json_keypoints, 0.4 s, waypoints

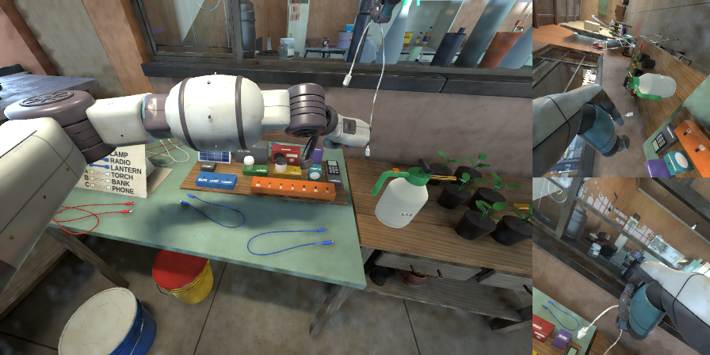R 877 -175 549, 29 0 -96, 96 0 29, 0, tips 24 48 134, 28 64 136, 9 56 80. L 760 -142 264, 72 -6 -69, -4 99 -12, 11, tips 21 -36 153, 23 -80 155, 9 -55 93. Base. Camera 233 11 573, 74 10 -66, 14 -99 0
{"right": {"points": [842.0, -174.1, 663.5, 867.6, -174.6, 545.8, 886.7, -174.5, 551.7], "thumb": [23.7, 48.2, 134.1], "index": [27.9, 64.4, 135.7], "middle": [8.8, 55.7, 79.6]}, "left": {"points": [673.3, -135.4, 347.0, 759.0, -126.8, 262.1, 760.4, -157.4, 265.9], "thumb": [21.0, -36.0, 153.1], "index": [23.2, -79.8, 154.7], "middle": [8.6, -54.6, 92.8]}, "base": [0.0, 0.0, 0.000]}

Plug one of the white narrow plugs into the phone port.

{"right": {"points": [841.3, -173.6, 663.4, 866.9, -174.1, 545.8, 886.5, -174.0, 551.8], "thumb": [24.5, 53.4, 131.6], "index": [28.9, 59.4, 132.7], "middle": [8.8, 54.9, 80.3]}, "left": {"points": [730.8, -166.6, 314.1, 817.2, -158.5, 229.8, 818.4, -189.0, 233.7], "thumb": [21.0, -36.1, 153.4], "index": [22.7, -80.7, 154.6], "middle": [8.8, -54.5, 93.4]}, "base": [0.1, 0.2, 0.000]}
